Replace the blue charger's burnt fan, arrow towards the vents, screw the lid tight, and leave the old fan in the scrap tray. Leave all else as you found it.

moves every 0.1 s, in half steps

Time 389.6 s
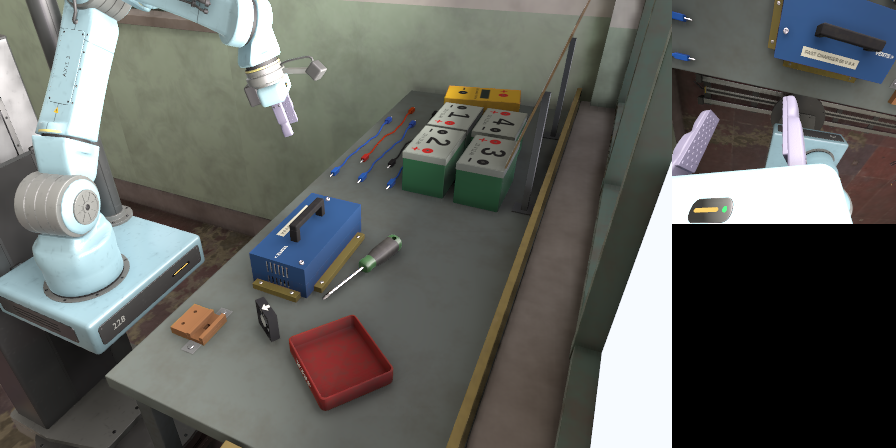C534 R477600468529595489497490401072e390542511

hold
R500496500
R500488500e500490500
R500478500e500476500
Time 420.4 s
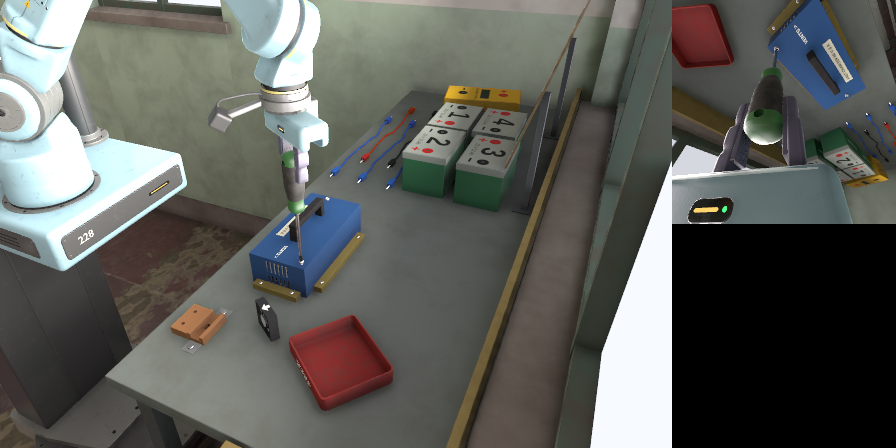C534 R481592417497600498437500578029e429494458

R491506492500404500500e494494492
R491506489502404499500e495496494
R493506488502404499500e495498494
R496506488500406500500e498500494
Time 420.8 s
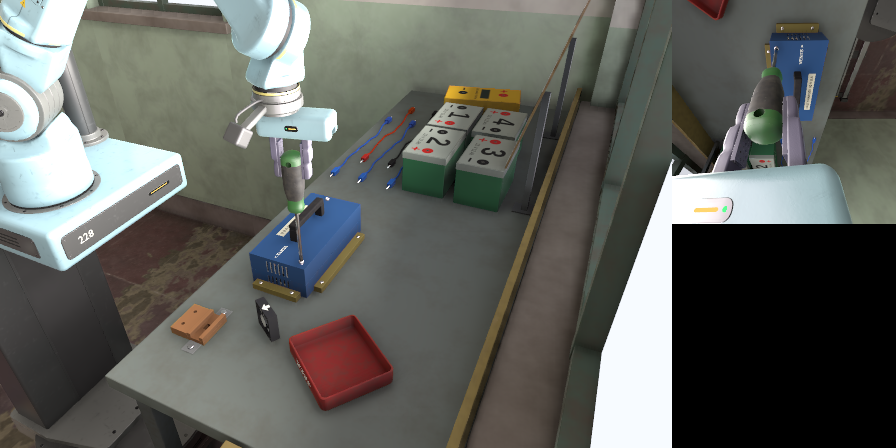C534 R480592415499600497401500517029e428492457

R498506491500430500500e501500494
R499506496500464500500e502500496
hold
hold
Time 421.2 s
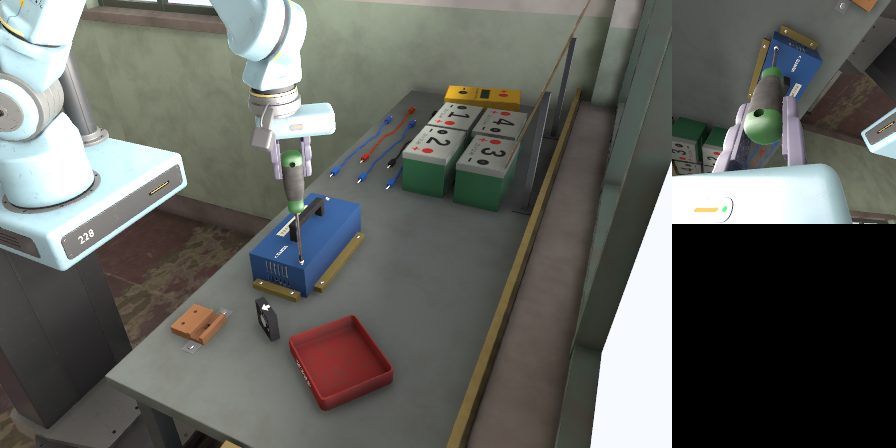C534 R479592414501600497401500485029e427492456

R500494500e500500510
R498484501500508500500e502500522
R501486507500548500500
R504494512500594500500
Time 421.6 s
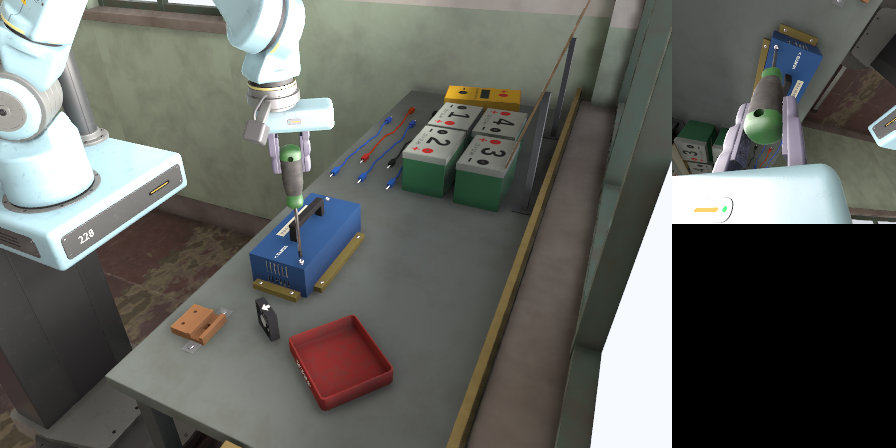C534 R479590414500600497400500492029e428492461

R507500512500614500500
R513500513498616501500
R515500509500618503500
R515502503501616502500e535542541
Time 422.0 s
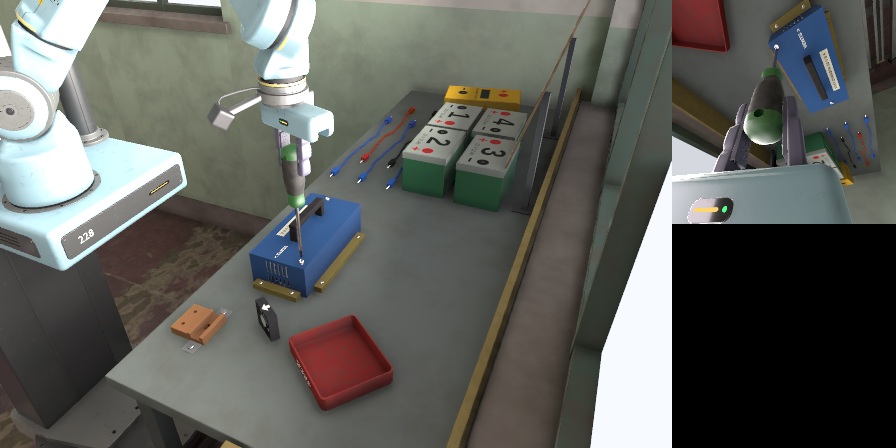C534 R482589417497600498437500578029e435500473

R514500502500618500500e533544535
R514500499500618500500e535548536
R513502497500616500500e539554533
R511502491500616500500e539556528
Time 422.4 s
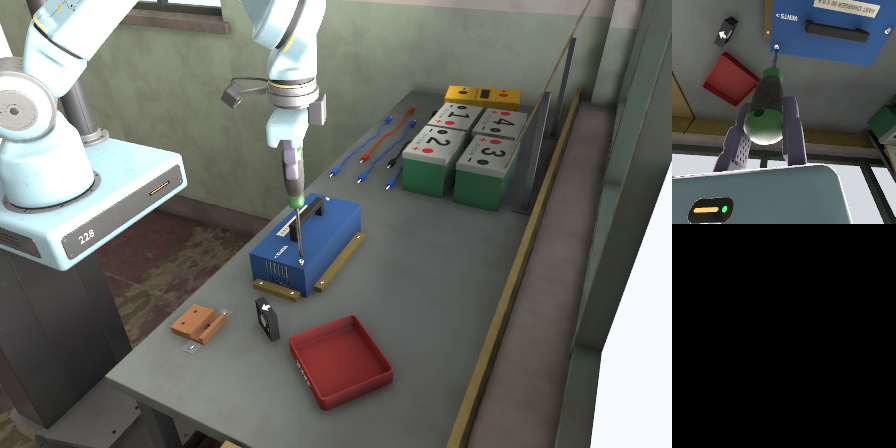C534 R485589417497600501522500598029e443511481

R513500487501616502500e539558521
R510500487501614502500e537558515
R506502485501604502500e530554512
R501500489500594500500e523544507
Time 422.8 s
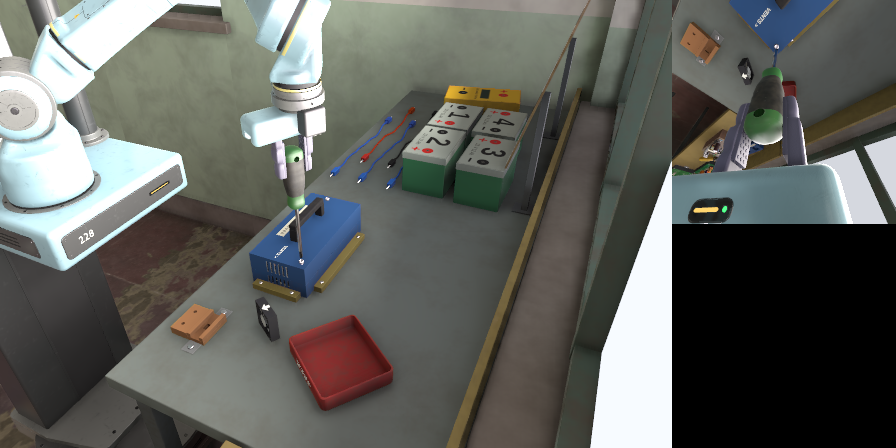C534 R487589415498600503583500556029e451523485

R499500488500592500500e519536505
R496500488500604500500e522544506
R495502484501612502500
R493502485501618502500
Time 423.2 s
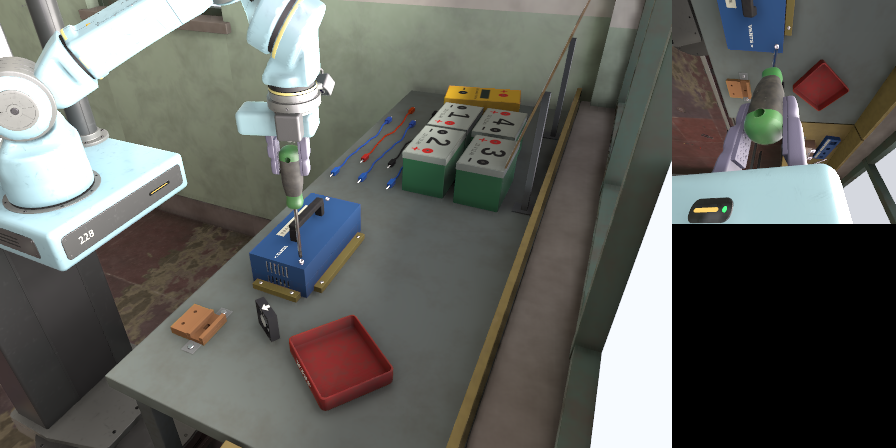C534 R486589412501600504596500471029e456533486

R489500489500616500500
R487500493500616500500
R485502497500616500500
R485502497501618502500e519576505
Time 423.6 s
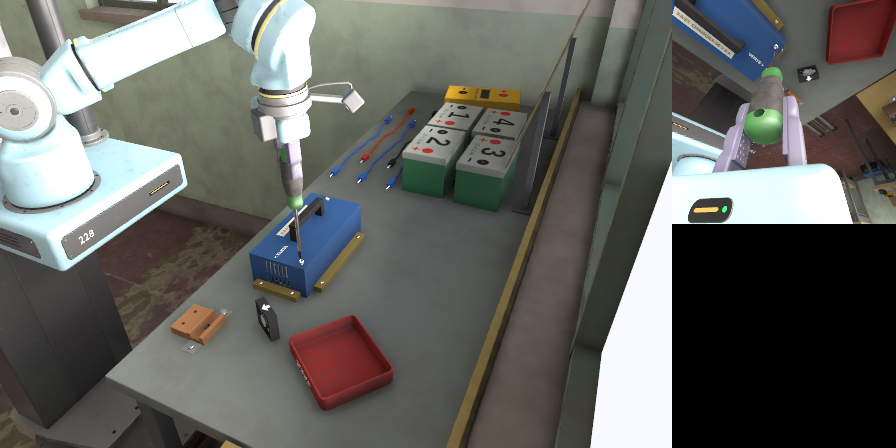C534 R484589410504600501539500408029e460548488

R486500501501616502500
R487500503500606500500
R486500505500598500500e503534508
R489500509500594500500e497508512
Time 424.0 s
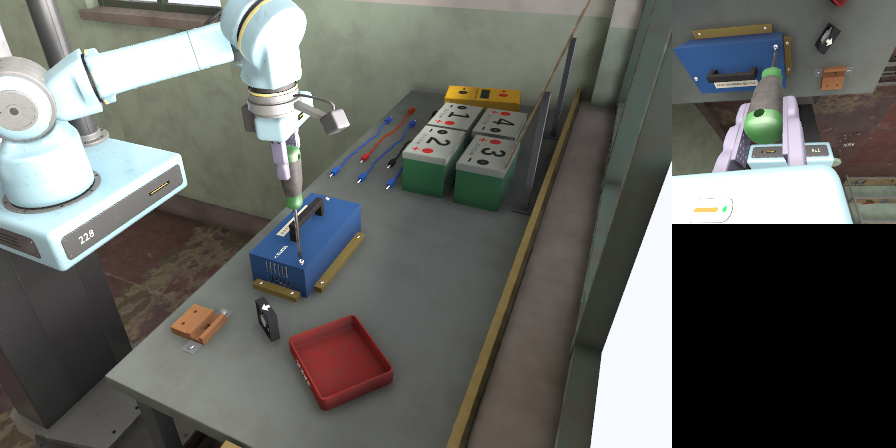C534 R481589411503600499459500409029e463560489

R490500510500594500500e495500514
R493500511500594500500e495502516
R496500511500594500500e495500514
R503500513500592503500e496498511
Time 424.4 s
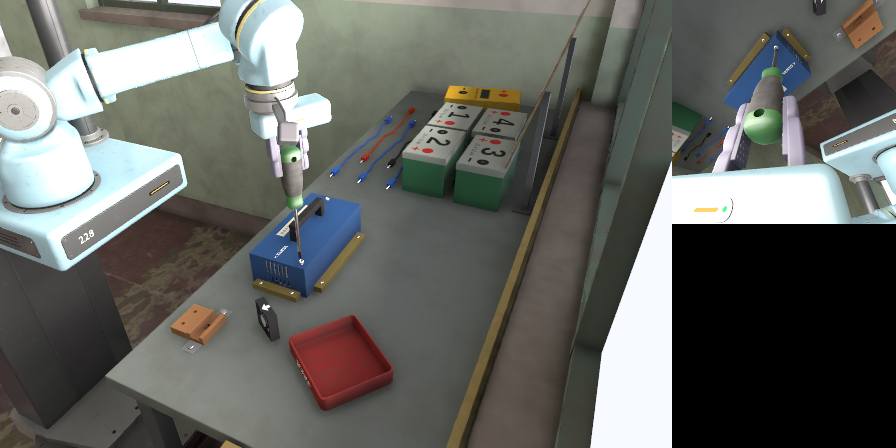C534 R479590413502600497409501458029e462560492

R501500512498562501500e496500511
R500500503500524500500
hold
hold
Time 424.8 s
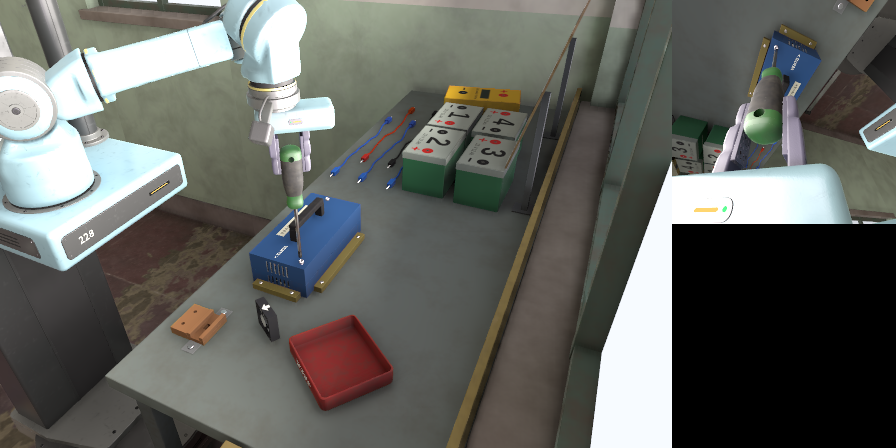C534 R479589414500600497401500485029e461560493

R501512502e500504503
R501522502e497504510
R502516499e498500507
R502508499
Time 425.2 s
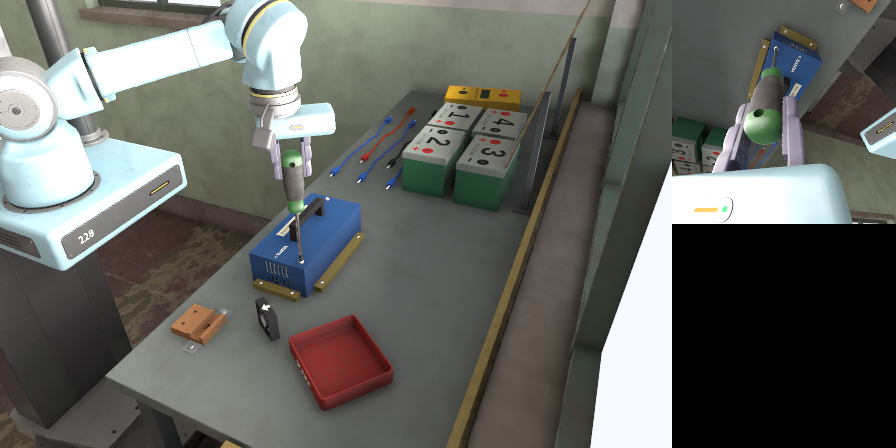C534 R479592414501600497401500485029e461560493

R502508499
hold
R500508497500492500500
R501508492500450500500
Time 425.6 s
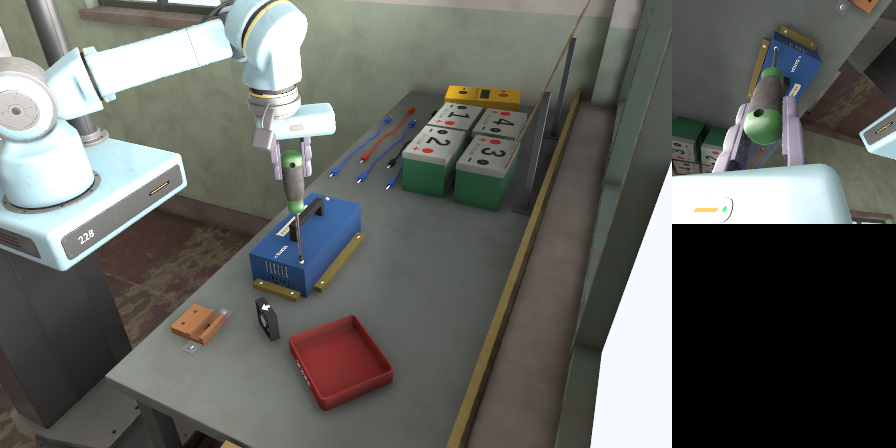C534 R479592414501600497402500482029e461559493

R503508488500406500500
R506508485500386500500
R507508487500382500500
R511508489500382500500
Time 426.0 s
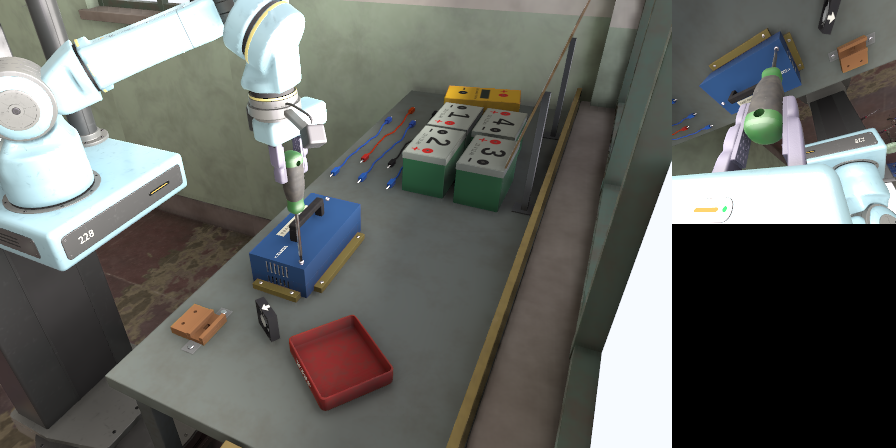C534 R481592411503600498442500418029e458545491

R513508490500378500500
R514508492500378500500
R516508495500378500500
R518508501498380501500
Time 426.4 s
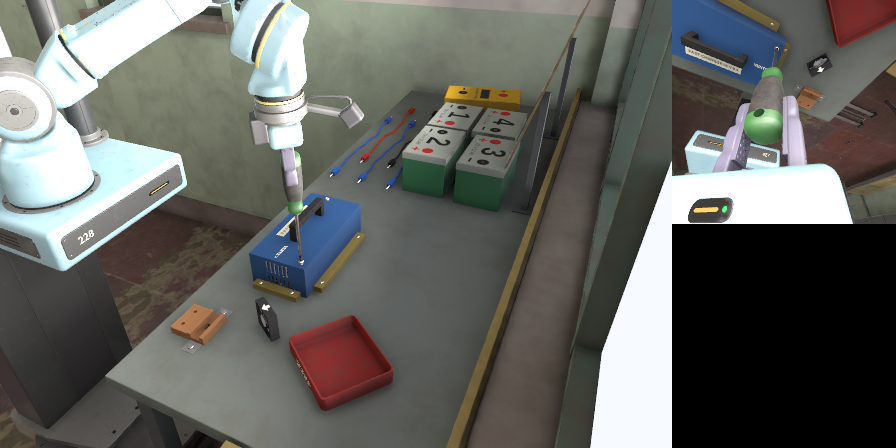C534 R484592410504600502529501404029e454529485

R515508506497380500500
R512508506499382498500
R513508507500380500500
R510508510500382500500
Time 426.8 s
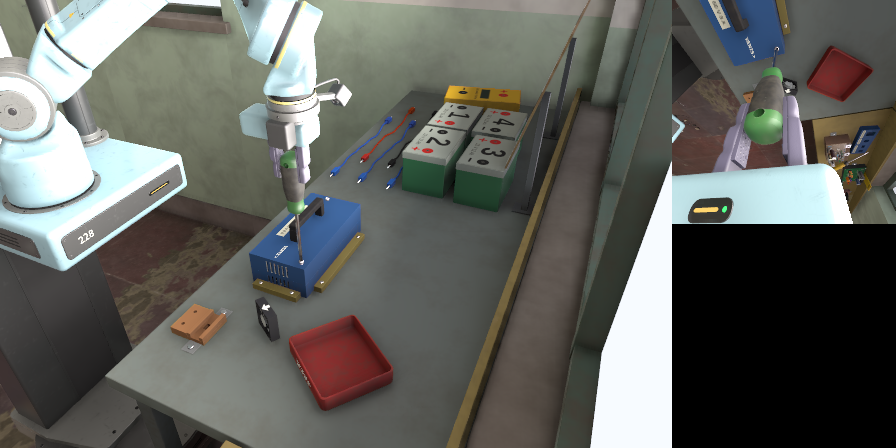C534 R487592411501600505593501462029e449517478

R504508515498380497500
R502508516498380497500
R501508514499380498500e469456471
R497508515499380498500e467456467
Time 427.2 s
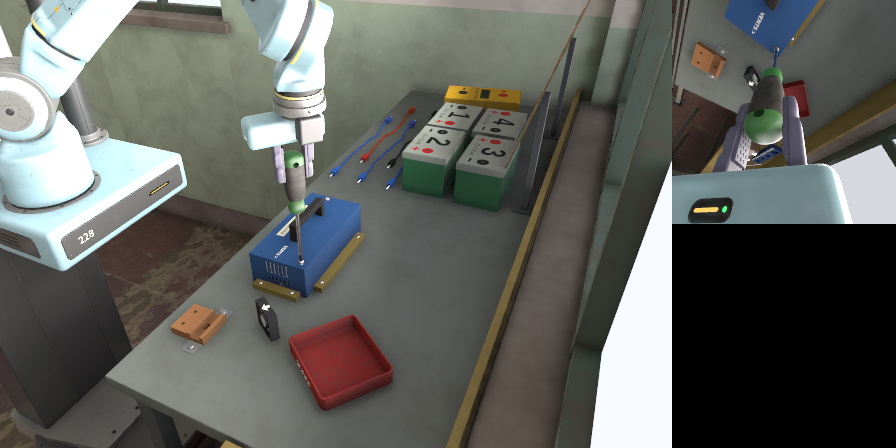C534 R487592414498600504592500539029e443508472

R491508512500380497500e467458470
R490508510500380497500e468462469
R487508510499378498500e469464466
R485508504500378497500e467468465
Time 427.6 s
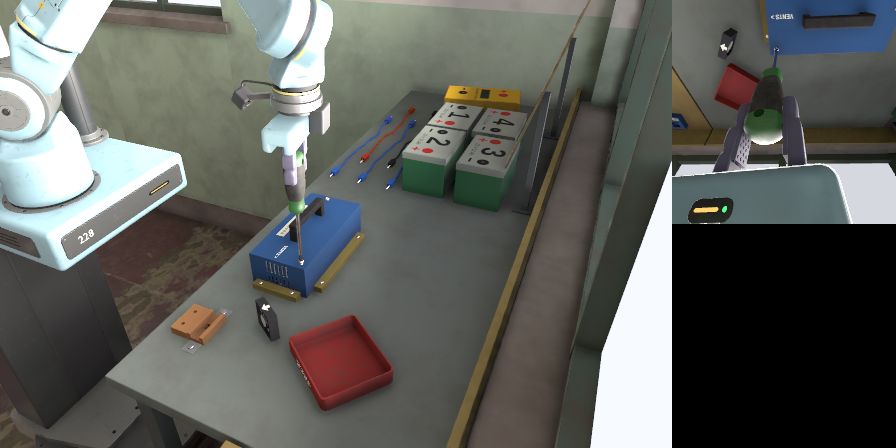C534 R485592417496600501517500599029e436499465

R484508502500380497500e468470462
R488508497502390499500e472476464
R485508497500394497500e479482473
R489508493502400499500e487488487
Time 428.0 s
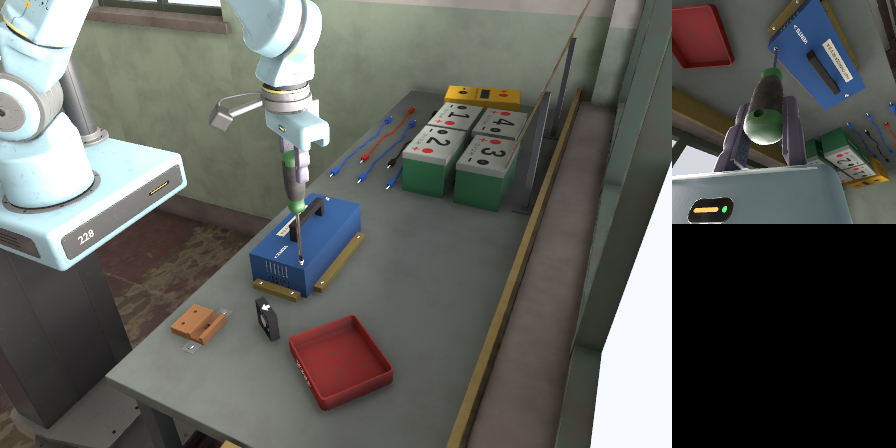C534 R482592417497600498437500578029e430494458

R492508493500402500500e492494493
R493508491500404500500e495496494
R493508488502408499500e495496494
R495508486502408499500e497498492
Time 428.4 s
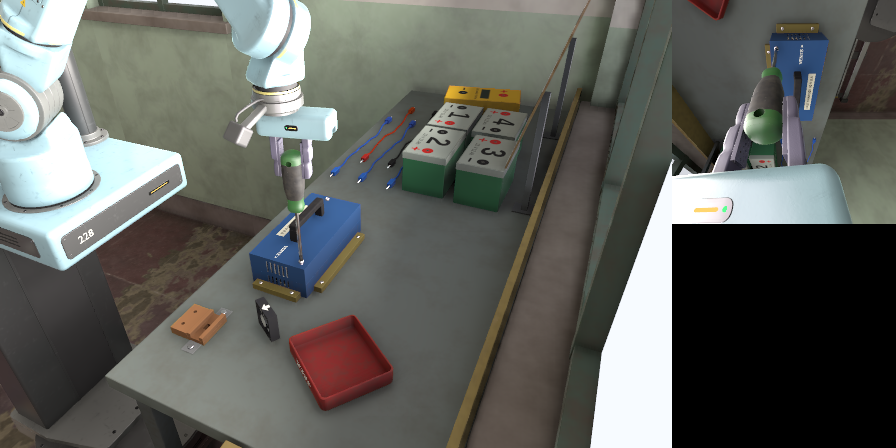C534 R480592415499600497402500518029e428492457

R498508491500428500500e499500496
R499508496500464500500
R500508500500490500500
R500508500
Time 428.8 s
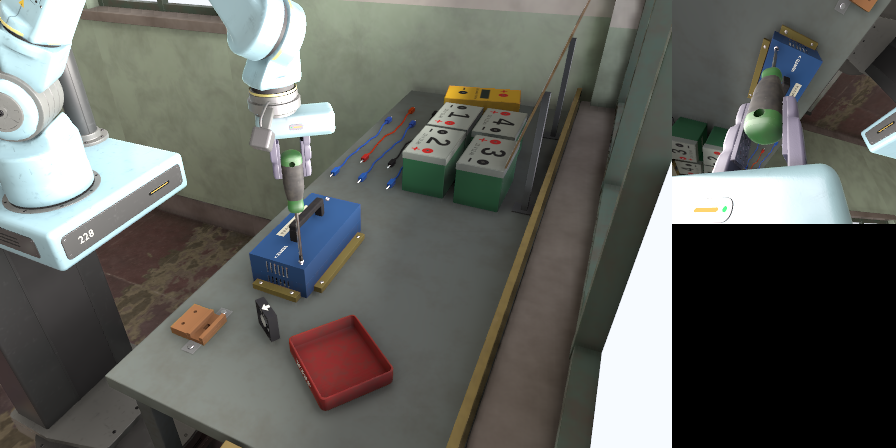C534 R479592414501600497401500485029e427492456

hold
R500502500
R500490500e501500514
R501484504500526500500e506504531
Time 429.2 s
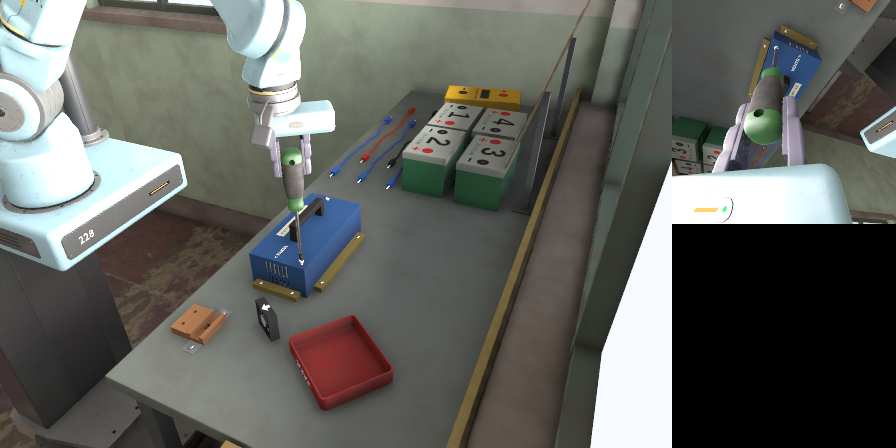C534 R479590414501600497401500487029e427492458

R501488512500574500500
R505498514500608500500
R507502512500616500500
R512500509501618502500
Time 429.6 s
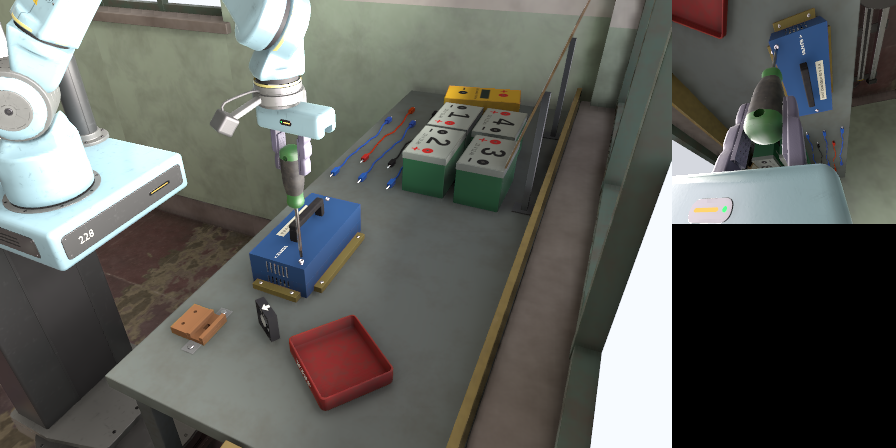C534 R481589417499600498421500561029e432496468

R515500506501618502500e537542545
R516502508498618501500e536544543
R515500503498618501500
R516500498500618500500
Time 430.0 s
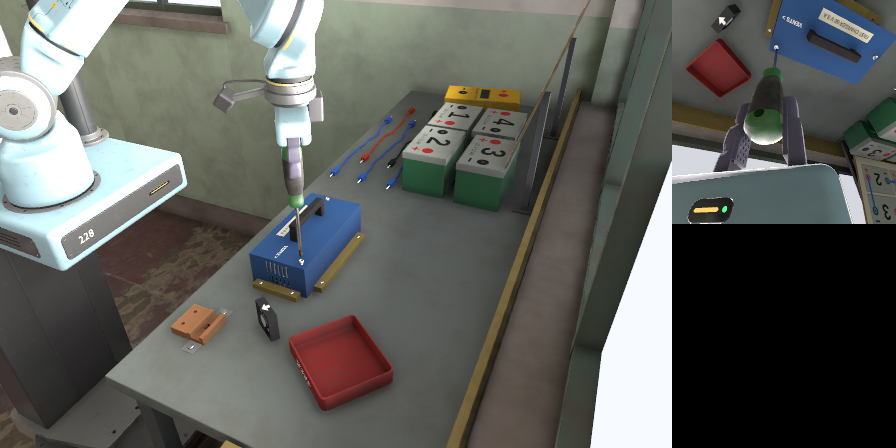C534 R484589418497600500499500600029e440506478

R515502493500616500500
R514502489501618502500
R513500487501618502500
R507500487500612500500
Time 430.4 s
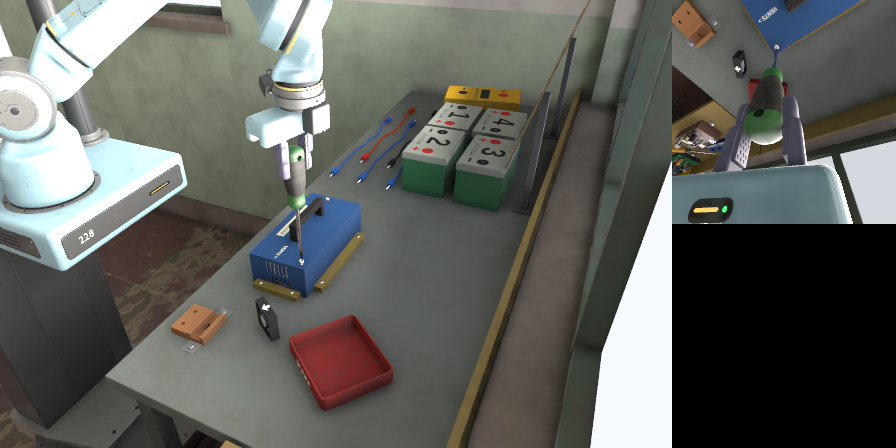C534 R487589415497600503577500564029e448519484

R503500488500598500500
R500502487500592500500e521538504
R499502486500598500500
R495500486500608500500
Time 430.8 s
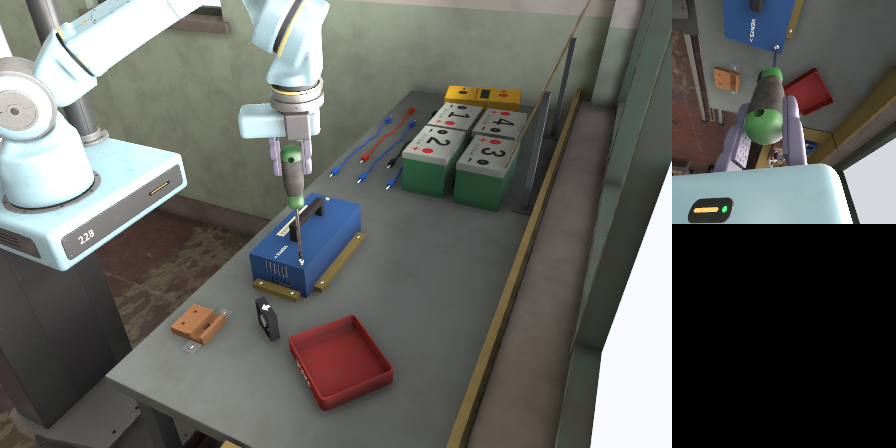C534 R487589413500600503600500493029e454529486

R495500486500614500500
R490500487500616500500
R487500490500616500500
R487502493500616500500
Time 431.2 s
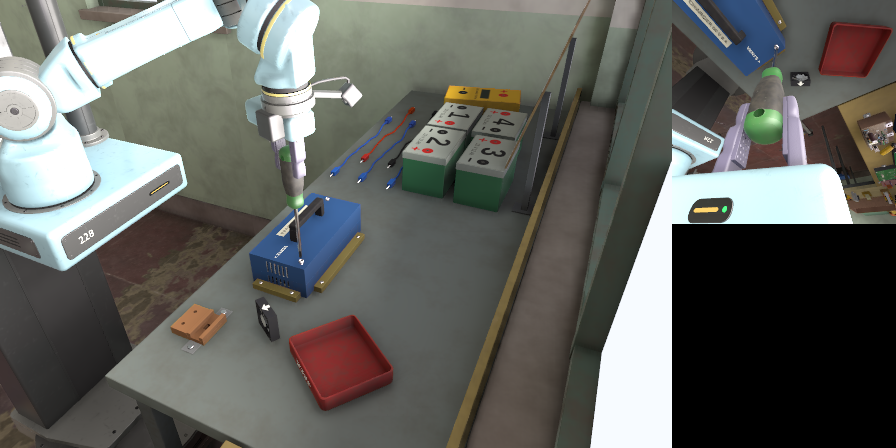C534 R485589410503600502558500419029e459542488

R484502495500620500500e521574501
R484500499500618500500e518574501
R487500503500608500500e513562500
R488502504500600500500e507544502
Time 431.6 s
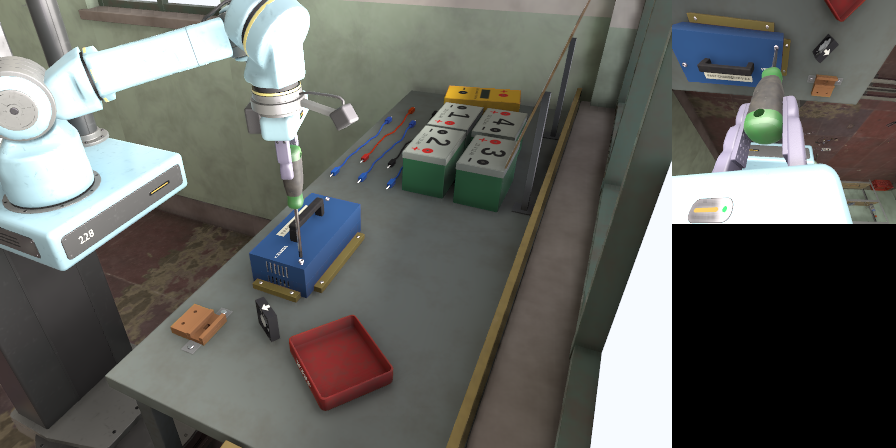C534 R482589410503600499475500403029e462558488

R489500506500594500500e501520507
R492500509500592500500e497504510
R493500511500594500500e495498514
R493500511500594500500e495500514
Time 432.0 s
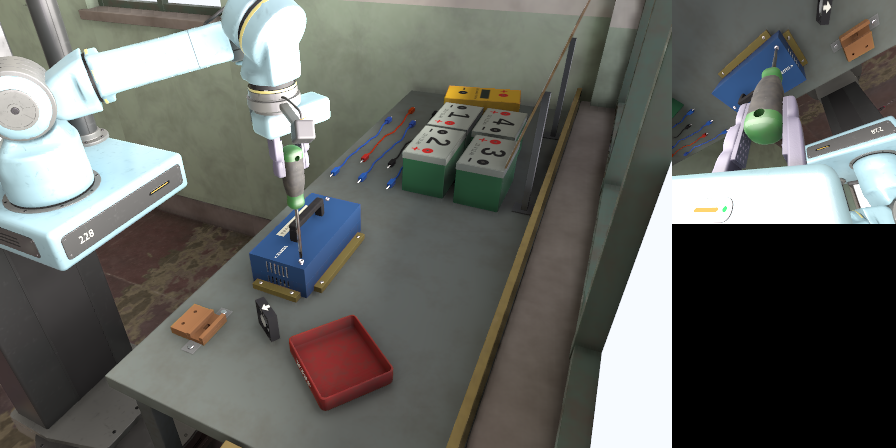C534 R480589412502600497423500436029e462560491

R496500511500592500500e495500514
R499500511500578500500e496498511
R499500506500542500500e498498504
R500498500500512500500
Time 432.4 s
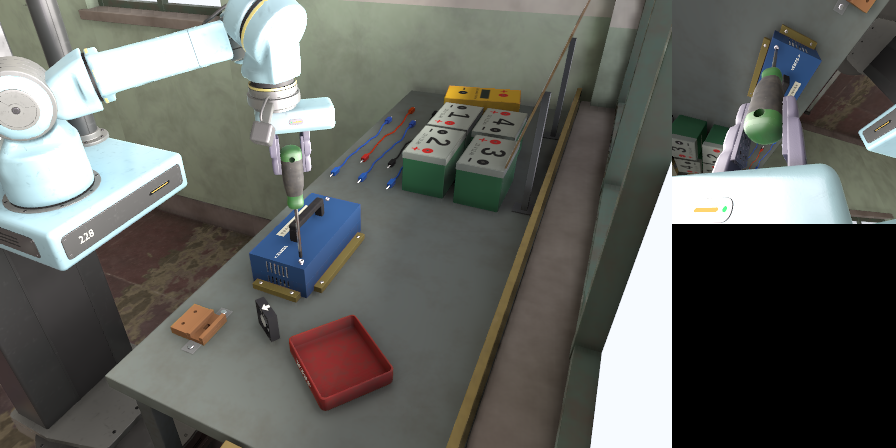C534 R479590414501600497401500484029e461560493

hold
R500500500
R501506502500500500500
R501516502e498502507
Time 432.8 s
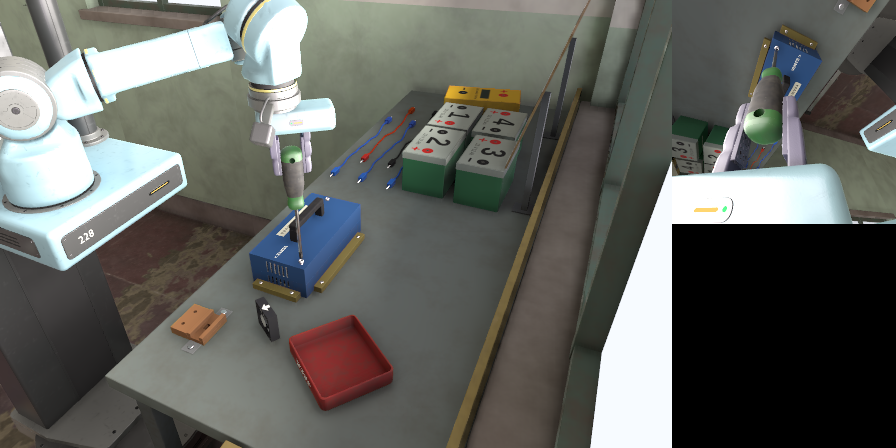C534 R480590414500600497401500485029e461560493

R501520502e498500507
R500512500e498500507
R502508499500486500500e495482504
R499508493500450500500e485434504
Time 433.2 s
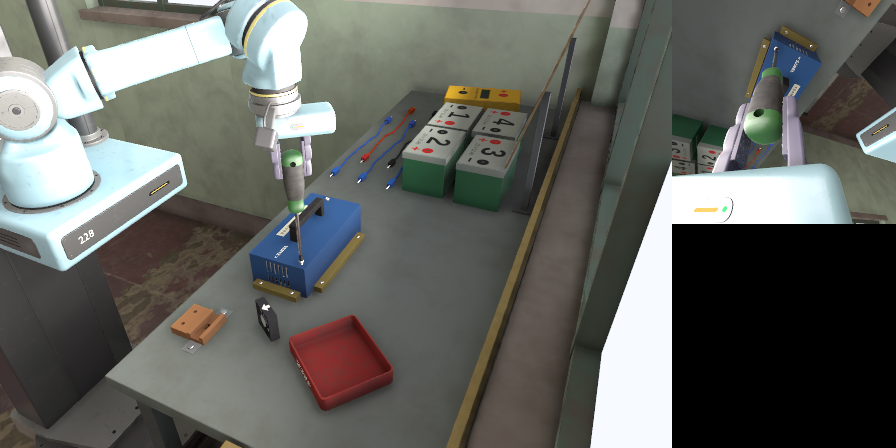C534 R480591414501600496403500476029e461558494

R501508492500434500500e479410499
R502508496500460500500e486444495
R503508498501488502500
hold
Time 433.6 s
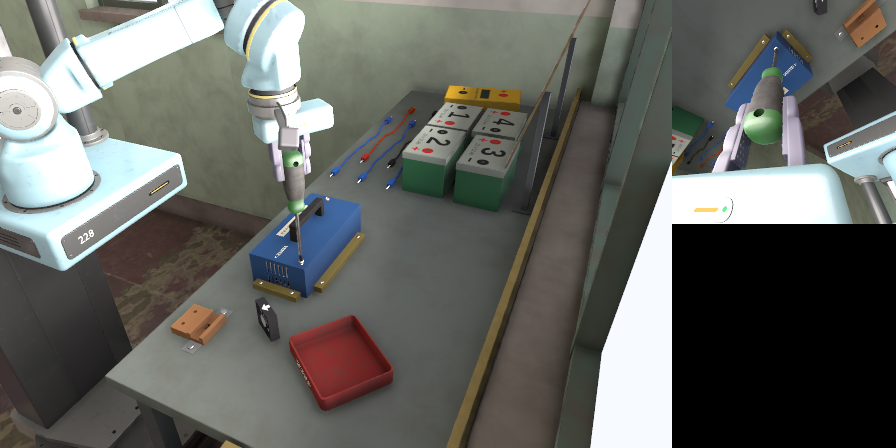C534 R480591413502600497412500452029e458545493

hold
R501508494500452500500
R504508489500404500500
R507508489500388500500
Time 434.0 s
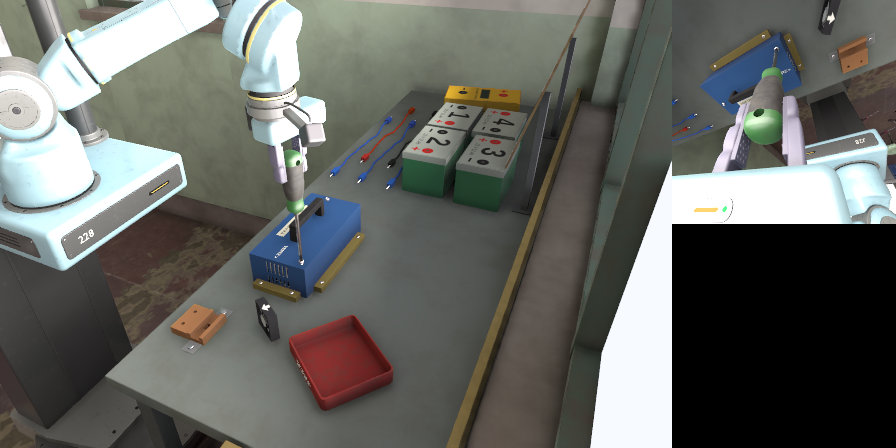C534 R480591411504600498442500419029e456539492

R511508489501388502500
R514508492500388503500
R515508491501386502500
R514508499498386501500
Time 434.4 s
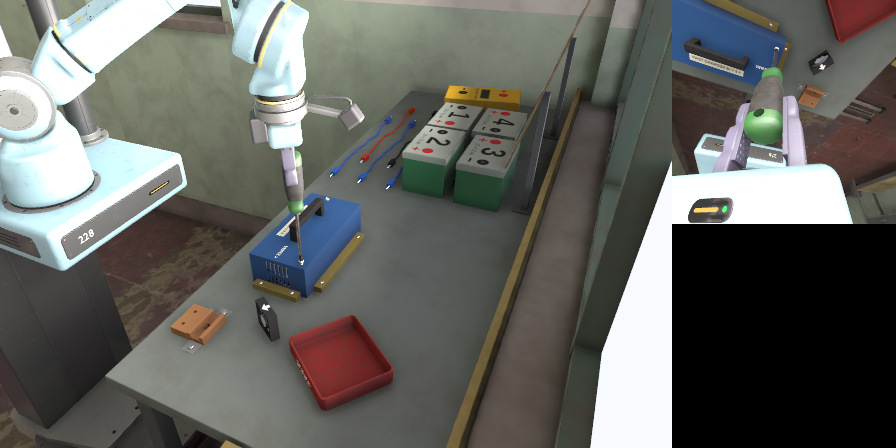C534 R483591410504600501511501401029e452525484

R512508503497386500500
R512508506497386500500e476450463
R514508505498388501500e477454460
R512508509498386501500e478460462
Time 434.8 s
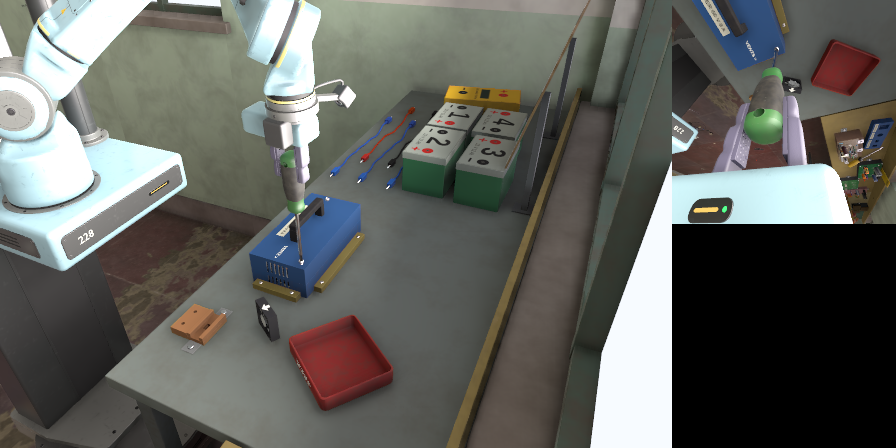C534 R486591411502600504588501452029e446513476

R507508509499388498500
R506508511499386498500
R503508510499386498500
R501508512499386498500e474468470
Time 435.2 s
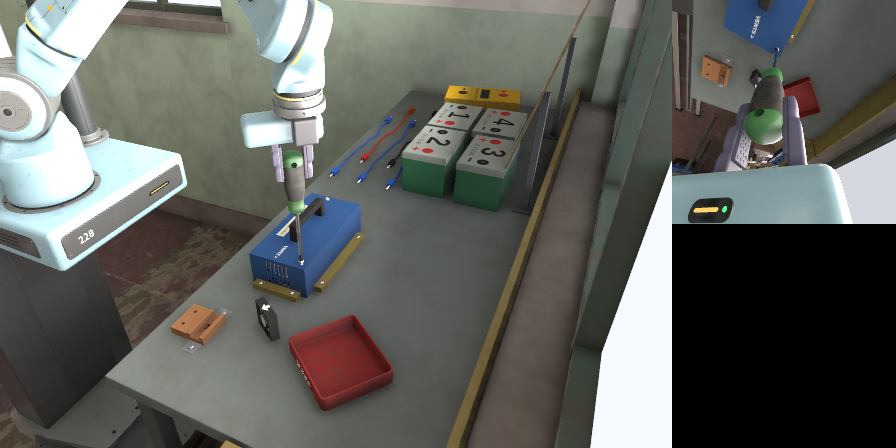C534 R487591414498600505594500534029e441505469

R495508514498388497500e472468471
R494508512498386497500e474470472
R491508512498388497500e475472471
R492508509499388498500e474474470
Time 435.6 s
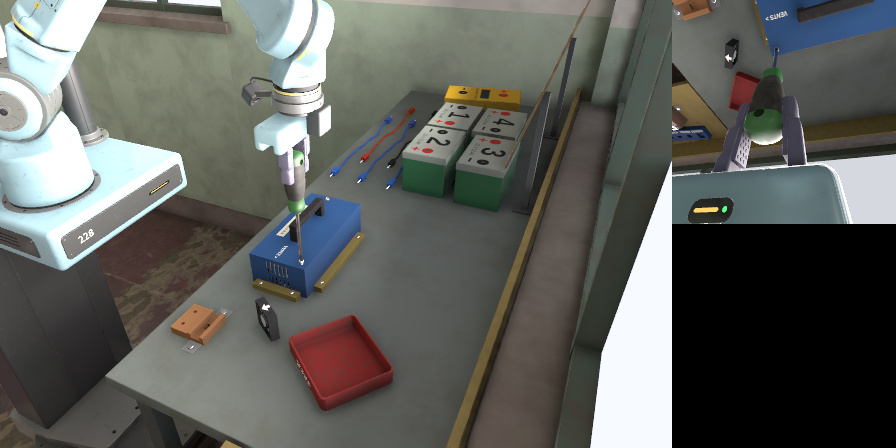C534 R485591417496600501538500593029e435499462

R488508504500388497500e473478468
R487508503500388497500e477482477
R487508500500394497500e485486491
R488508497500398497500e490490497
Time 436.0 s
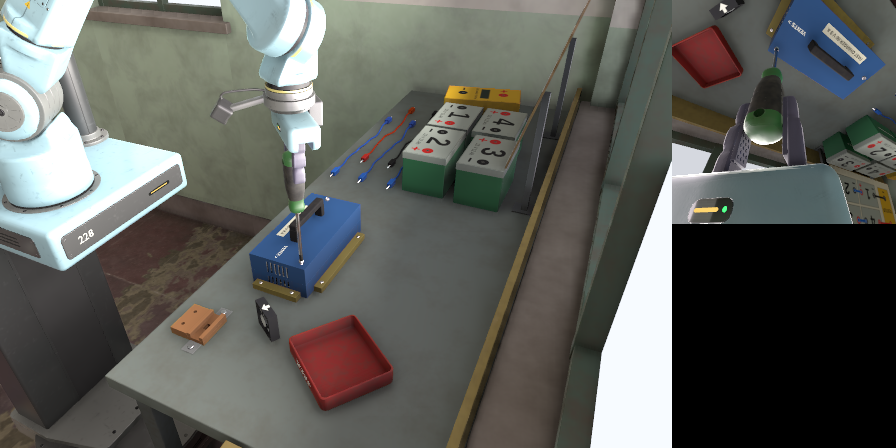C534 R483591417496600499459500591029e431494458

R488508494500398497500e492494499
R488508494500400497500e492496496
R491508495499402498500e494496495
R494508492500402500500e497496492
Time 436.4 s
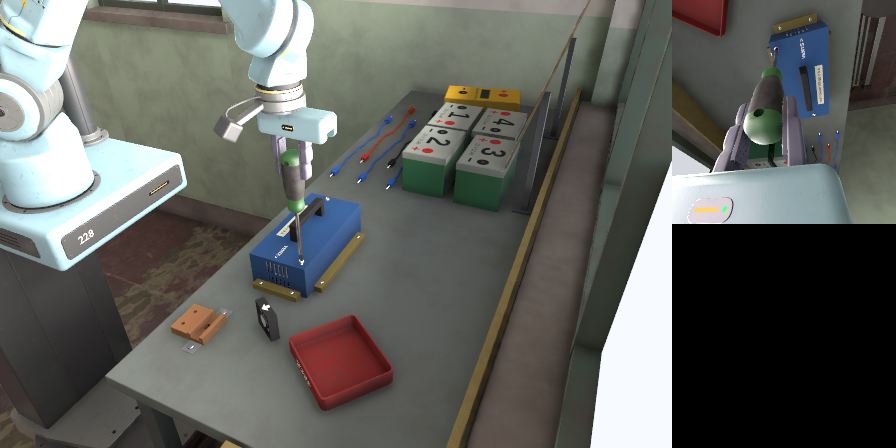C534 R480591416499600496408500539029e428493458

R495508491500404500500e498498491
R496508488502406499500e499500493
R497508490502434499500e502502493
Re504504495
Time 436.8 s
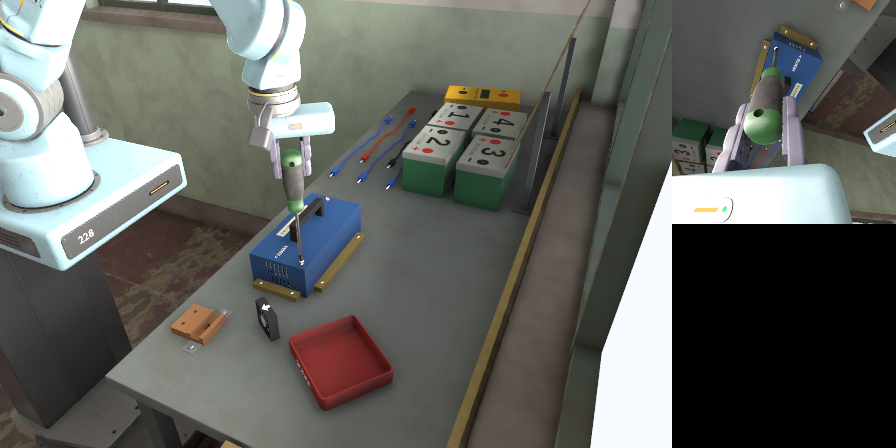C534 R479591414501600497401500486029e427492457

R500508500
hold
R500508503500502500500
R502508503501532502500
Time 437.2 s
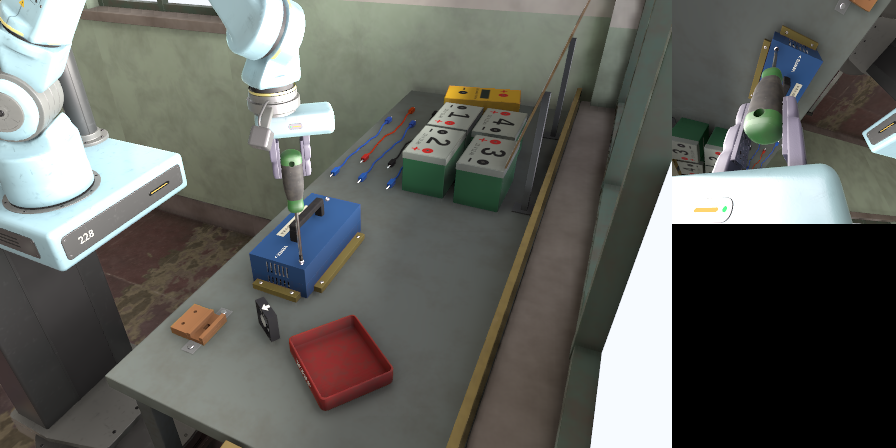C534 R479591414501600496401501486029e427492457

R505508509501570502500
R502508509500560500500
R501508504500526500500
hold
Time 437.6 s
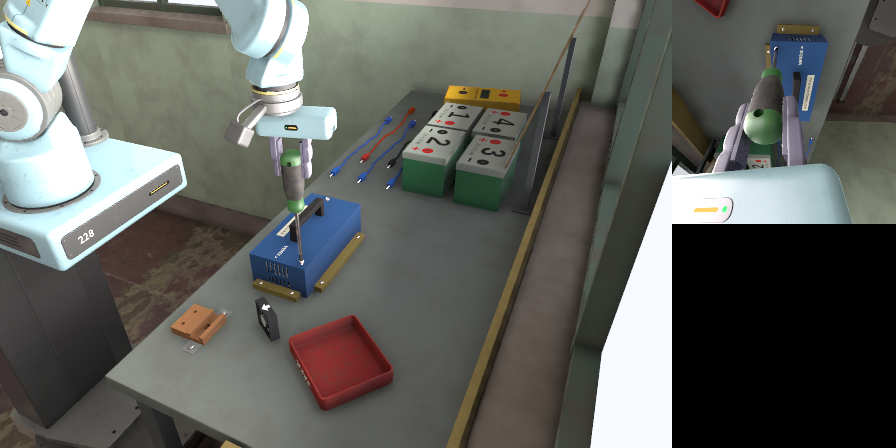C534 R480591415499600497403500522029e430494462

hold
R500508500500480500500e503502500
R499508498500464500500e505504504
R499508498500472500500e505504504
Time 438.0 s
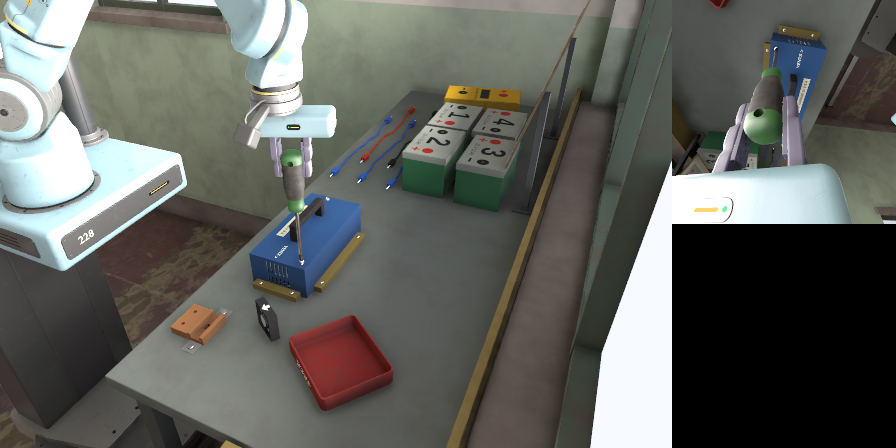C534 R480591415500600496400500507029e430494462

hold
hold
R502508499501494502500
R502508499501488502500e506504501
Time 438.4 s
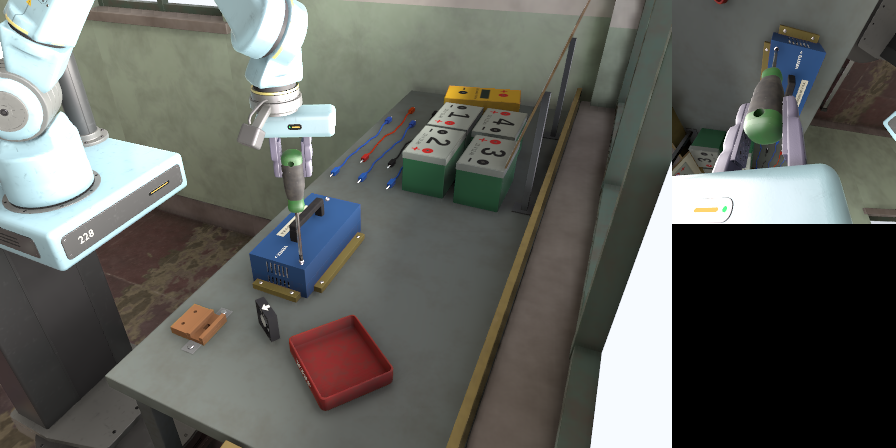C534 R480591415500600496400500502029e430494462

Re505504504
hold
hold
R499508498502492499500
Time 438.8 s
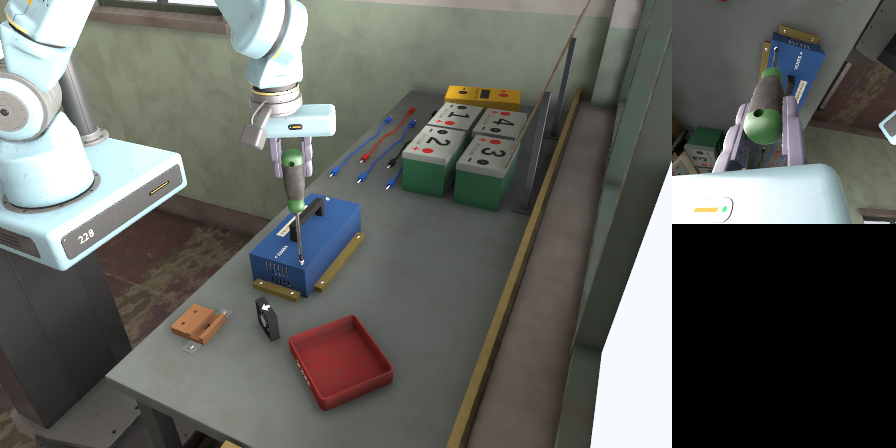C534 R480591414500600496400500500029e430494463

R500508500500486500500e504504502
Re506506505
hold
hold
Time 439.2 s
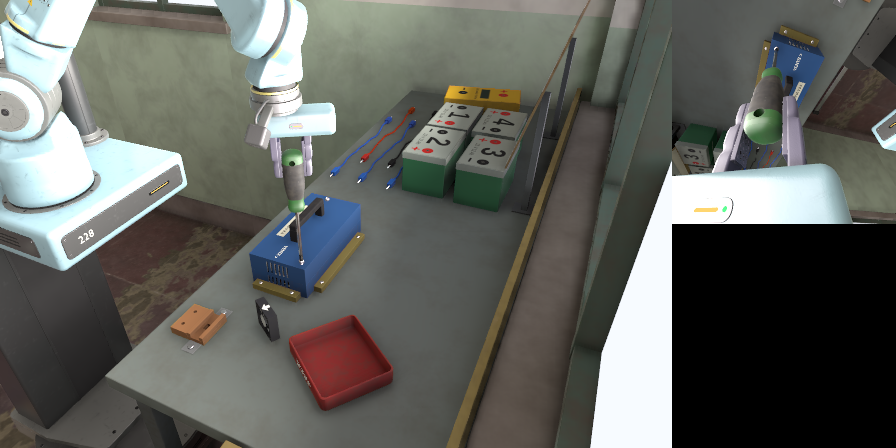C534 R480591414500600496400500494029e430495463

hold
R500496500e503502508
R497486500502508499500e503504520
R499486506502548499500
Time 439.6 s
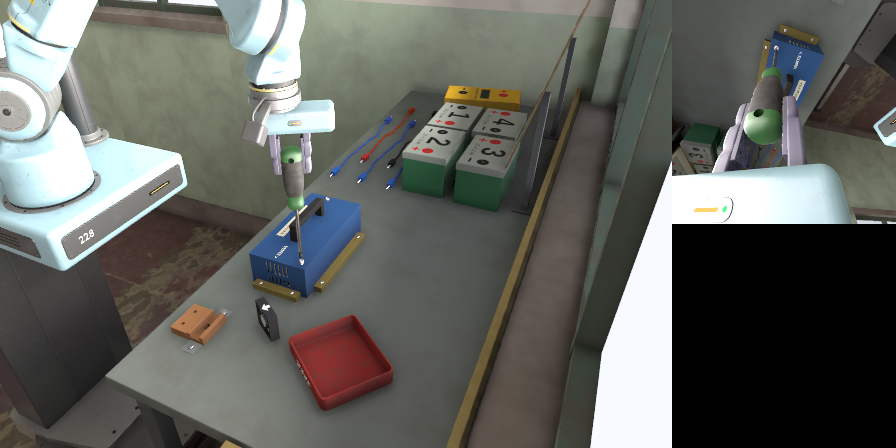C534 R480590414500600496400500496029e431495465

R504494512500592500500
R513500513500612503500
R510500510501618502500
R511500507500616500500
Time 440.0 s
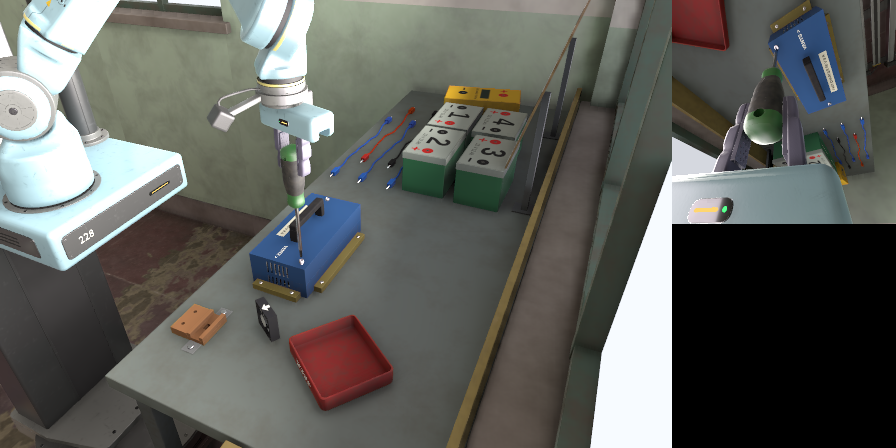C534 R481589417498600498426500568029e437502476

R516500508498616501500
R518502506498616501500
R514502499500618500500
R511500494502614499500
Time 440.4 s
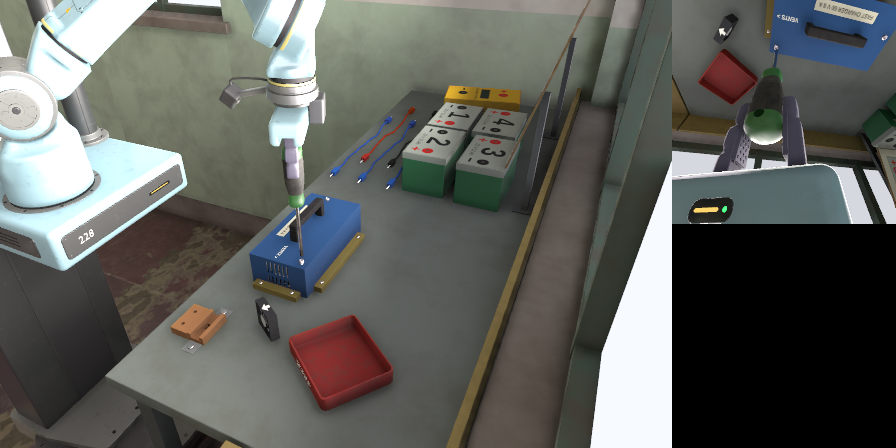C534 R484589418497600500506500600029e445515485

R512502493500614500500
R511502489501604502500
R509500488501590502500
R506500488500592500500e523540500
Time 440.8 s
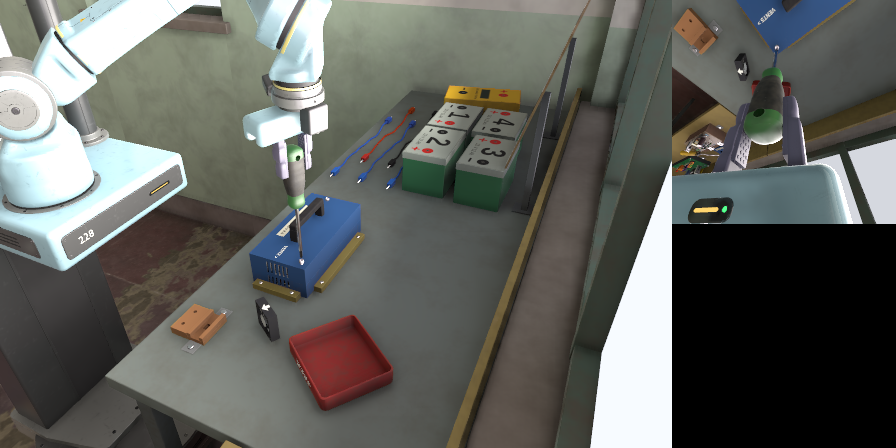C534 R487589415498600503581500559029e452527487

R504500489500602500500e524548502
R499500486500610500500
R498502484500614500500
R496502485500616500500
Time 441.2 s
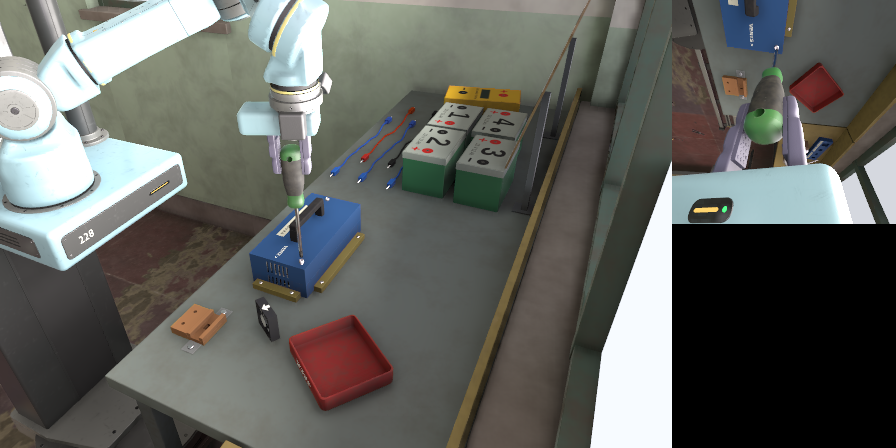C534 R487589413501600503599500489029e457539488

R493500488500614500500
R489500489500614500500e522568493
R488500491500616500500e521574491
R488502494500612500500
